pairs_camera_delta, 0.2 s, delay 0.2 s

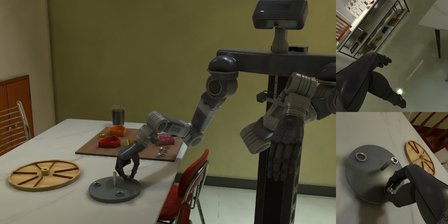R -155 247 1410, -2 97 24, -97 4 -23, 12, tips 15 33 124, 24 60 125, 6 60 125, -10 43 56, -22 42 51. L 302 149 985, -1 97 25, 52 -21 83, 96, tips 15 12 123, 21 -106 124, 4 -106 125, -12 -107 122, -28 -104 102. Base. Camera 627, 1 -97 -25

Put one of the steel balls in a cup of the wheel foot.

R: position x=+0 y=+0 z=+0 rotation rx=+0.0 ry=+0.0 rz=-0.1 grip=-3 thumb thumb_x=+0 thumb_y=+0 thumb_z=+0 ring ring_x=+0 ring_y=+0 ring_z=+0 little little_x=+0 little_y=+0 little_z=+0 | L: position x=+0 y=+0 z=+0 | base forward=+0 left=+0 turn_left=+0.0
